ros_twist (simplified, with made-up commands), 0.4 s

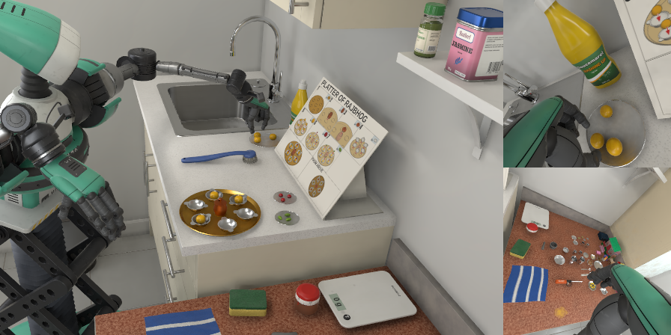R 382 -317 249, 0 0 -100, 100 0 0, 96, tips 15 -12 123, 21 106 124, 4 106 125, -13 107 122, -28 104 102. L 459 617 42, -1 1 -100, -51 -86 0, 23, tips 15 -20 124, 15 -74 126, 6 -44 74, -10 -40 66, -21 -39 59. Base. Camera 847 -973 813, -21 84 -50, 96 28 6

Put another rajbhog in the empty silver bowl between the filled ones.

right_twist: {linear: {x: 0.000, y: 0.000, z: 0.000}, angular: {x: 0.00, y: 0.00, z: 0.00}}
right_gripper: {position: 0.096}
right_thumb: {thumb_x: 0.000, thumb_y: 0.000, thumb_z: 0.000}
right_index: {index_x: 0.000, index_y: 0.000, index_z: 0.000}
right_middle: {middle_x: 0.000, middle_y: 0.000, middle_z: 0.000}
right_ring: {ring_x: 0.000, ring_y: 0.000, ring_z: 0.000}
right_little: {little_x: 0.000, little_y: 0.000, little_z: 0.000}
left_twist: {linear: {x: 0.001, y: 0.004, z: -0.018}, angular: {x: 0.00, y: 0.00, z: 0.00}}
left_gripper: {position: 0.021}
left_thumb: {thumb_x: 0.000, thumb_y: -0.005, thumb_z: 0.000}
left_index: {index_x: -0.001, index_y: 0.006, index_z: 0.000}
left_middle: {middle_x: 0.000, middle_y: 0.000, middle_z: 0.000}
left_ring: {ring_x: 0.000, ring_y: 0.000, ring_z: 0.000}
left_little: {little_x: 0.000, little_y: 0.000, little_z: 0.000}
cmd_vel: {linear: {x: 0.000, y: 0.000}, angular: {z: 0.000}}
